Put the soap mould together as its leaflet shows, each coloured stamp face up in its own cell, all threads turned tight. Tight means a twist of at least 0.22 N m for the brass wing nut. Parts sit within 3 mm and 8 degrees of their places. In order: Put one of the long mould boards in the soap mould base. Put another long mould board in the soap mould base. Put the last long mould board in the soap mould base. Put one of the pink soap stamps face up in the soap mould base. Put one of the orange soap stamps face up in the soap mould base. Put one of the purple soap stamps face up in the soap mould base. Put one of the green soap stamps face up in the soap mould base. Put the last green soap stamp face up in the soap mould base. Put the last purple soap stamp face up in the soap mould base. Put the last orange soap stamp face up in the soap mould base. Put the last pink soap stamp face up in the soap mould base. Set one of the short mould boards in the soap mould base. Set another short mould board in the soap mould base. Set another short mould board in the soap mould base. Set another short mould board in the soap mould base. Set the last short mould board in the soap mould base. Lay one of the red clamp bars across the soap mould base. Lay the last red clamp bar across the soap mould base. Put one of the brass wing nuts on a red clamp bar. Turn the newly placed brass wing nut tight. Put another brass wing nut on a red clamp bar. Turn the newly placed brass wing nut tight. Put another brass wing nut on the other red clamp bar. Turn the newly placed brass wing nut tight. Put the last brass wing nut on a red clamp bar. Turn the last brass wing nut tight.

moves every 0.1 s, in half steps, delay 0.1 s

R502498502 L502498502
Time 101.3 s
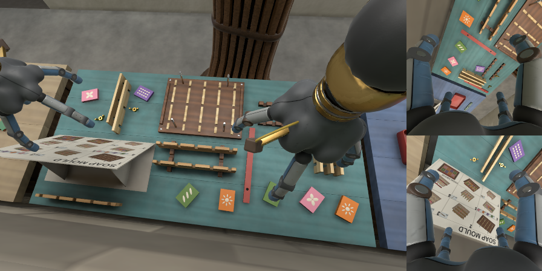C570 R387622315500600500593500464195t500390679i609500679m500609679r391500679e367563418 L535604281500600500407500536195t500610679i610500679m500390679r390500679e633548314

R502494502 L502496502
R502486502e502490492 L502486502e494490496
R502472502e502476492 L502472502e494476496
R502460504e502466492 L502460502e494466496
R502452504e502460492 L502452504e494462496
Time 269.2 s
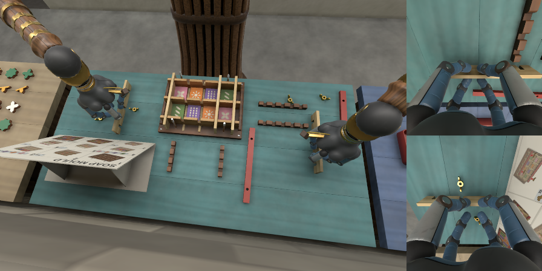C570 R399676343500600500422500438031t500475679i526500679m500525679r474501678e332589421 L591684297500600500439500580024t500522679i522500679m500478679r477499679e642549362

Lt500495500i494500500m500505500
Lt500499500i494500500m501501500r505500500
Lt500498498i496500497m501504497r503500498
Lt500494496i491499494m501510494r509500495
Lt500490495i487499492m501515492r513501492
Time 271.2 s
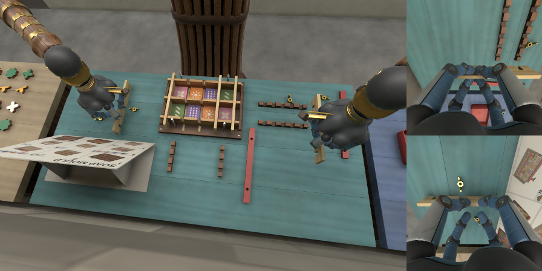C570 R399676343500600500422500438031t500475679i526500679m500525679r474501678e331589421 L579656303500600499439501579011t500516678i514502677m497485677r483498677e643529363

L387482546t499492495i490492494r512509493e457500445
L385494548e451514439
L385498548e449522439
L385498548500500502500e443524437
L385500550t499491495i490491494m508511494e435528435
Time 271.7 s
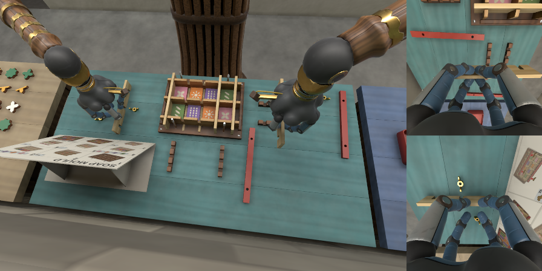C570 R399676343500600500422500438031t500475679i526500679m500525679r474501678e331589421 L548652315501600499439501579011t500516678i514502677m497485677r483499677e631529349

L385498550502500502500e425530433
L385498550e419536435
L387498550e411534437
L387502550t499492496m509511494e401536439
L389504548e395536444
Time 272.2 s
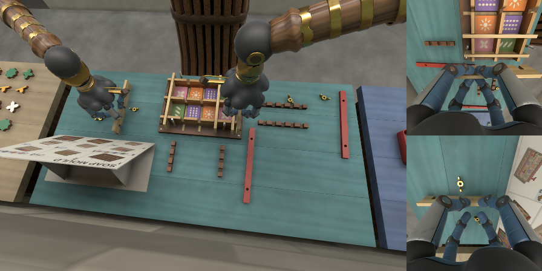C570 R399676343500600500422500438031t500475679i526500679m500525679r474501678e331589421 L515652328500600500438500579011t500516678i514502677m497484677r483499677e609537331

Re502500496 L393510546t499491495m510511494e393542452
L401518541e395544462
L424530533
L452538525
L478534512t499491495r511509494
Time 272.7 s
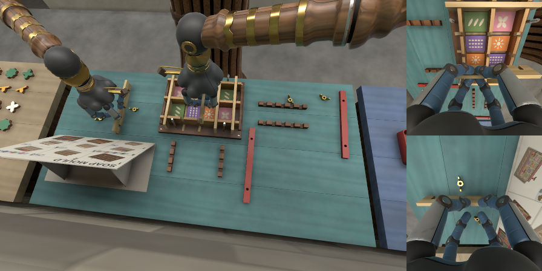C570 R398676343500600500422500438031t500475679i526500679m500525679r474501678e331589421 L487657339500600500438500579011t500516678i514502677m498484677r483499677e581548319

L496526506t499491495
L502512502t499491495
Lt499491495
L502498502t499491495
Lt499491495
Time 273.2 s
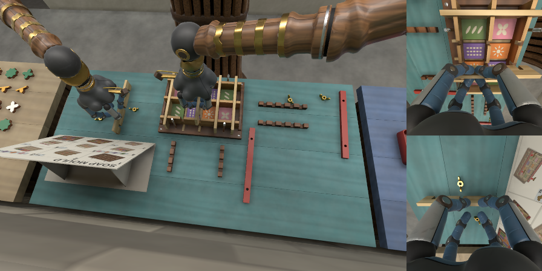C570 R399676343500600500422500438031t500475679i526500679m500525679r474501678e331589421 L484662341500600500438500579011t500516678i514502677m498484678r483499677e578554318

Lt499491495
Lt499491495
Lt499491495
Lt498491495
L504500502t498491495
L506500502t498491495
Lt498491495
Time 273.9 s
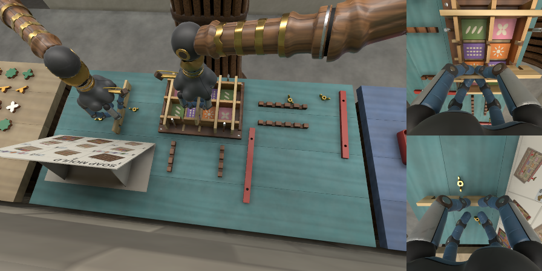C570 R398676343500600500422500438031t500475679i526500679m500525679r474501678e331589421 L484663341499600500439499579011t500516678i514502677m498484678r483499677e578554318

Lt498491495
Lt498491495
Lt498491495
L500502502500498500500t498491495
L500510500502498500500t498491495
L502514500502498500500t498491495e496506500
L502514500t498491495
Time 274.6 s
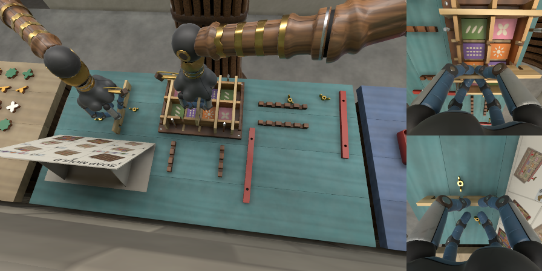C570 R398676343500600500422500438031t500475679i526500679m500525679r474501678e331589421 L484664341500600501438499578011t500516678i514502677m498484678r483499677e578555318

L502518500t498491495
L502524502t498491495
L502528502t498491494
L502532502t498491494e494520502
L502530502t498491495e494518502
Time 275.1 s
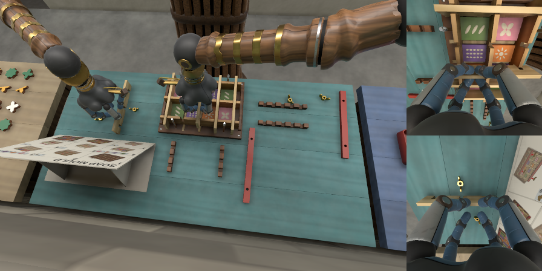C570 R398676343500600500422500438031t500475679i526500679m500525679r474501678e331589421 L484670341500600501437499578011t500516678i514502677m498484678r483499677e577559319

L502528502t498491495e496518502
L502522502t498491495e496516502
L502512502t498491495e498512502
L502508502t498491495e500504500
Lt498491495m510512493
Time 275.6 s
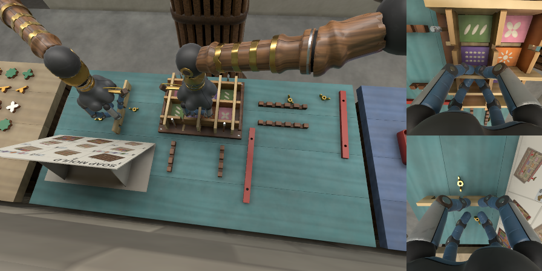C570 R398676343500600500422500438031t500475679i526500679m500525679r474501678e331589421 L484677340500600501437499578011t500515677i515501678m498484678r483498677e576563319

Lt498492496
Lt498492496i489491494
Lt498492496
L502500504t498492496
L502492504t498492496
L502484504t498492495
L502478502t498491495
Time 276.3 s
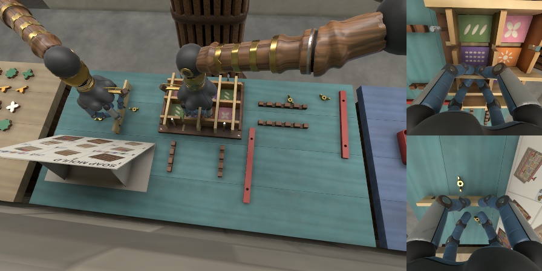C570 R398676343500600500422500438031t500475679i526500679m500525679r474501678e331589421 L484677341500600502437499578012t500515678i515501678m498484678r483498677e576562319

L502476502t498491495
L502482502t498491495
L502490502t498491495
Lt498491495
Lt498491495
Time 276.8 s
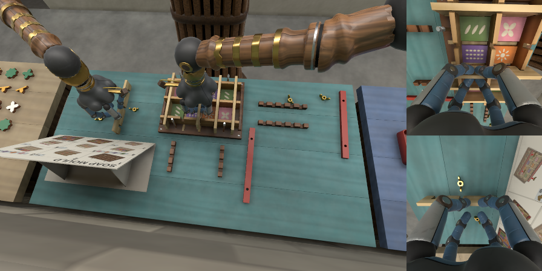C570 R398676343500600500422500438031t500475679i526500679m500525679r474501678e331589421 L484672341500600501437499578011t500515677i515501678m498484678r483498677e577560319

L502498502t498491495
Lt498491495
Lt498491495
Lt498491495
Lt498491495
L504498502500498500500t498491495
L504502502t498491495
L502510502t498491495
L502518502t498491495e494508500
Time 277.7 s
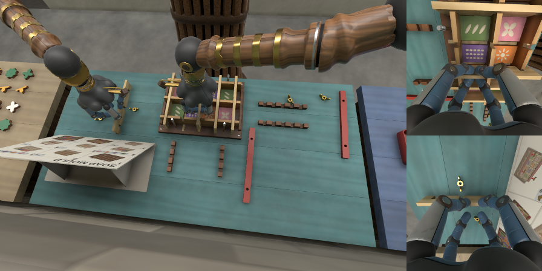C570 R398676343500600500422500438031t500475679i526500679m500525679r474501678e331589421 L484672341500600501437499577011t500515677i515501678m498484678r483498677e577560319

L502522502t498491495e494510500
L502520502t498491495e496510500
L502514502t498491495
L502508500t498491495
Lt498491495
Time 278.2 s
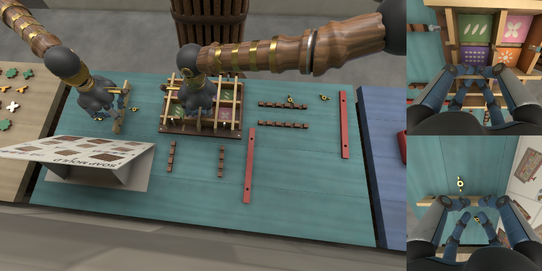C570 R398676343500600500422500438031t500475679i526500679m500525679r474501678e331589421 L484678341500600501437499577011t500515677i515501678m498484678r483498677e576563319

Lt498491495
Lt498491495
Lt498491495
R502504502 Lt499496498i494496497m504506497r506504497
R502512502 Lt500501500i499500500m500501500r501500500
R504520502 L502498502500498500500i501500500m500499500r499500500
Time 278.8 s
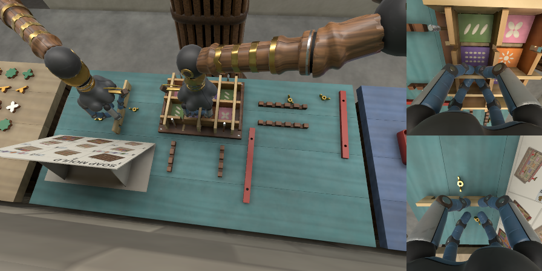C570 R398677343500600500422500438031t500475679i526500679m500525679r474501678e331589421 L484678340500600501437499577012t500516678i515502678m498484678r483498677e576563319

R504528502 Lt500501500i502499500m501498500r498501500
R502528502 Lt500502500i503499500m501497500r498501500
R502520502 Lt500503500i503499500m501497500r497501500
R502510502 Lt500504500i504499500m501496500r496501500
hold
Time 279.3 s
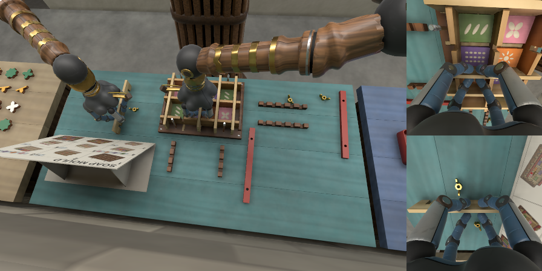C570 R399684343500600500422501438031t500475679i526500679m500525679r474501678e333593422 L484678340500600501436499577019t500519678i518502678m498481678r480498678e576563319

Li503499500
Lt500501500i503499500m501498500r500501500
L502500502
hold
Li502500501
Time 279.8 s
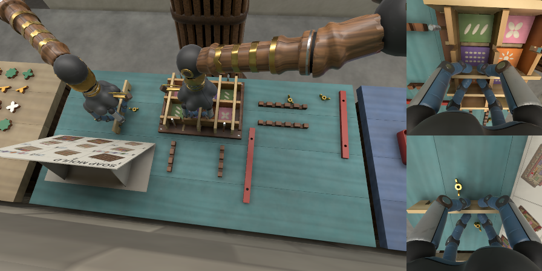C570 R399684343500600500422500438031t500475679i526500679m500525679r474501678e333593422 L484678341500600501436499577025t500522678i521501677m499477678r478499678e576563319

Rt500504499i498500500m500497499r502499500 L502496502t500504501i506499502m500497501r497500501
R502500502500498502500t500506499i496500500m500494499r504499500 L502484502t500510501i513499502m501491501r490501501
Rt500505500i495500500m500495500 L502470502t500512501i514499501m501489501r488501501
R502498502t500504500i495500500m500496500r504500500 L504458502i509500500m501491500
Rt500504500i495500500m500496500r504500500 L512454500500502500500t500504500e512466498
Rt500503500i495500500m500495500r504500500 L534468499500506500500e530462502
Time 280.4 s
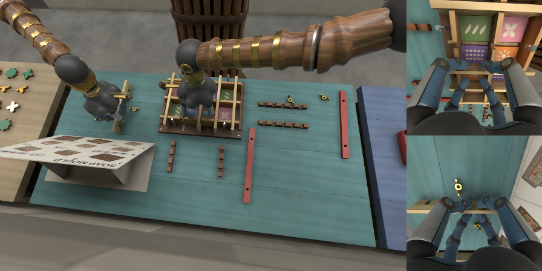C570 R399684343499600500422500437021t500480679i522500679m500521679r478500679e333593421 L484672341500600501436499577046t500534679i534500679m500468679r467500679e578560319

Rt500499500i495500500m500499500r505500500 L560484495500512500500e552470511
Ri495500500r500501500 L588494495500520500500i499500500e578466521
Rt500505498i495501497m501494497r505500497 L612498492500526500500e592456531
Rt500510496i491501494m501488494r510499494 L624498490500532500500e597446539
Rt500512495i486501491m501483491r515499492 L630498490500538500500e597436545
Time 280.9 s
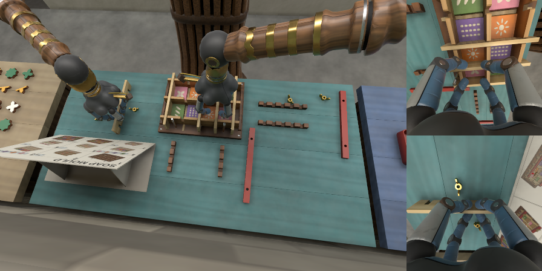C570 R399684343500600500422500437019t500481679i517499680m499519679r481501679e333593421 L503668339500600501448499586049t500535679i535500679m500466679r466500679e595549324

L630498490500542500500e591430551
Ri488502493 L630500490500546500500e581432555
Rt500508495i490504494m504488493r512496493 L632500490500548500500e567426555
Ri491505495m505488493r512495493 L632500492500548498500e557422553
L632498490500550498500e547426553
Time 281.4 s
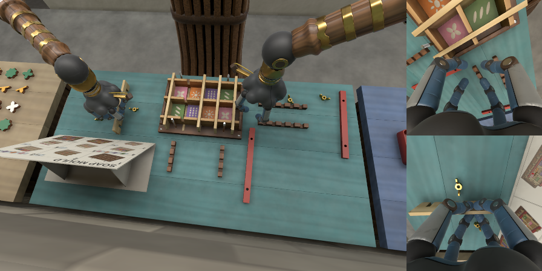C570 R399684343500600500422500437011t500485678i514497677m497515678r484503677e333593421 L539668336499600500488500599049t500535679i534500679m500466679r466500679e620530339

R500496502 L630498490500552500500e533428550
R500484502i491506495r511494493 L630498490500552500500e525428546
R502472500 L630500490500550498500e515438538
R504458500 L624500490500546498500e527460546
R504448502i492507495m506488493r511493494 L616498490500544500500e543484559
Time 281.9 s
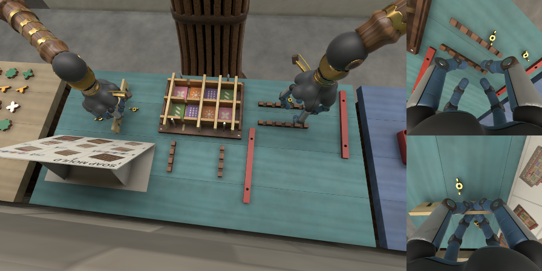C570 R399681343499600500422500437011t500485678i514497677m497515677r484503677e333592421 L576668333499600500537500593049t500535679i534500679m500466679r465500679e630510353

R512436504 L614500492500542500500e549498563
R524426502 L614506492500538498500e547508559
R544420501t500509495i492508496m507488494r512492494 L614516492498536498500e553528567
R570420501 L614530490498536500500e567564585
R594430501e525496416 L602544492500532500500e567592591
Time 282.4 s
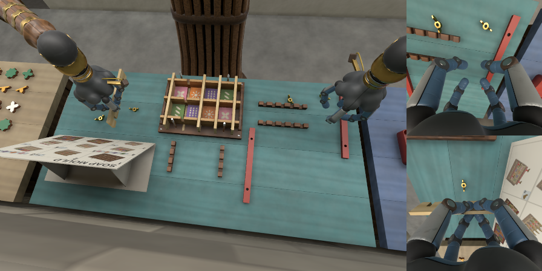C570 R405662343500600500422499437011t500485678i514497677m497515677r484503677e331586416 L608669330499600500569500572049t500535679i534500679m500466679r465500679e644510372

R614450500e541510399 L572556497500524498500e553604571
R624474502500502500500i492509495m507488493r511491493e558526393 L540558499498516498500e533596550
R624490502e570532393 L516544500498510498500e521576534
R622498502e580532397 L502524500e510552522
R622500504m508488493r511490494e589532403 Le504524508
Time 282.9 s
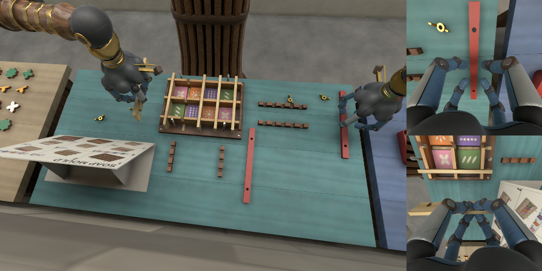C570 R436651343499600499421499438011t500485678i514497677m498515678r484502677e344589390 L626683328499600501583501556049t500535679i534500679m500466679r465500679e657535390

R614500504e583508405
R598500503e571480409 L498498502
R576502503e557486435
R546510503e538504469
R522524504
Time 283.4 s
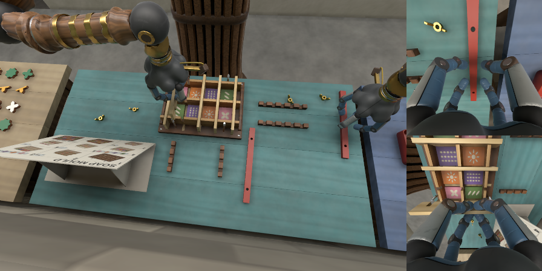C570 R465651343498600500421498438011t500485678i514497677m498515678r484502677e365591365 L626685328500600500583500556049t500535679i534500679m500466679r465500679e657537392

R504544502t499510494m509488492r511490493
R498550502
R498538502
R498522502
R498508502
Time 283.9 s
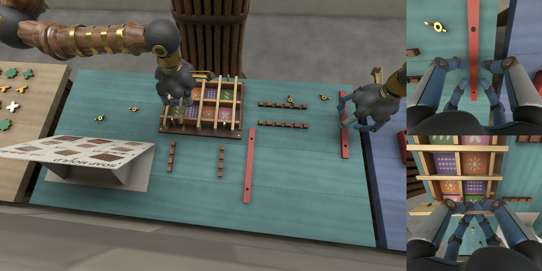C570 R468662343499600500421499438011t500485678i514497677m498515677r484502677e368596367 L626684328500600500583500556049t500535679i534500679m500466679r465500679e657537392

Rt499510494i492509496m510488493r511490494
R498498502
hold
hold
hold
hold
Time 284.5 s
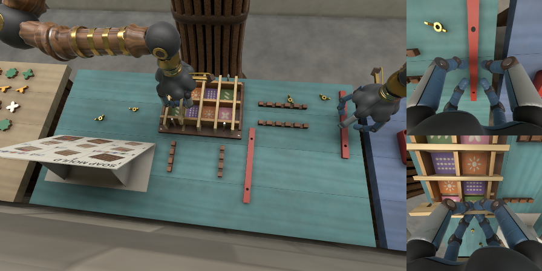C570 R468663343499600500421499438011t500485678i514497677m498515677r484502677e367597367 L626685328500600500583500556049t500535679i534500679m500466679r465500679e657537392

R496498502 L494498502
Re498492496
L496496502
hold
hold
R498506502504508498500
